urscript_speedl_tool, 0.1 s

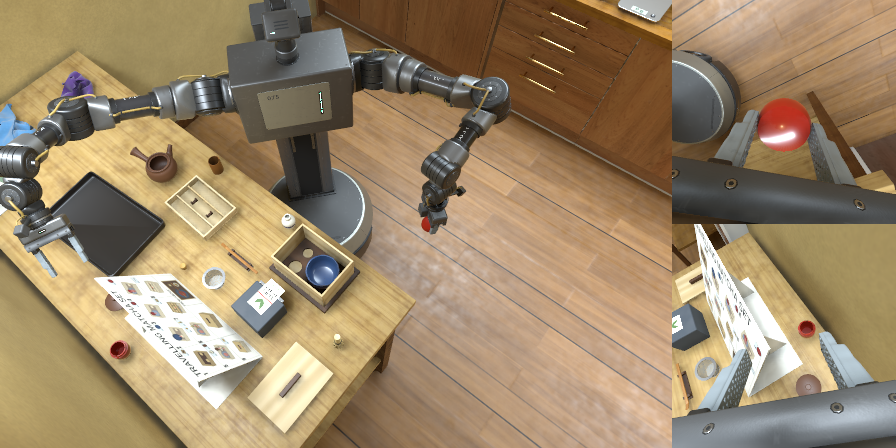R -746 1124 490, 35 71 -61, -87 1 -49, 72. L 234 1389 728, 0 100 0, 19 0 -98, 53. Base. Camera 1453, -4 88 47, 100 5 0

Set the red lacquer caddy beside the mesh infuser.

speedl(in_tool([-0.109, 0.152, 0.146, 0.00, 0.00, 0.00]), a=5) # right
rq_move(88) # right
speedl(in_tool([0.000, 0.000, 0.000, 0.00, 0.00, 0.00]), a=5) # left
rq_move(141) # left
set_base([0.000, 0.000, 0.00])
